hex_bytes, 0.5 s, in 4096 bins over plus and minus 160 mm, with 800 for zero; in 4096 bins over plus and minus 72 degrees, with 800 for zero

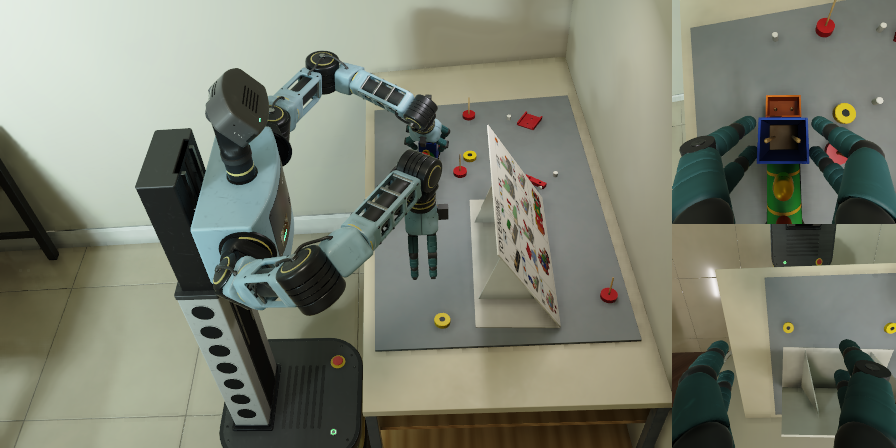R 39 1138 985, 0 100 0, 6 0 100, 112, tips 19 -66 131, 19 66 131, -19 66 131, -19 -66 131. L 94 1333 1548, 11 87 48, 97 1 -24, 57, tips 19 36 131, 19 -37 131, -19 -37 131, -19 36 131. Base. Camera 2213, -9 72 68, 99 13 0

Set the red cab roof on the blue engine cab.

800800800800800800000800800800800800800800800800800800800A6072264080080080064A80084E7FF8007C97FF8007BC800800853801800800800
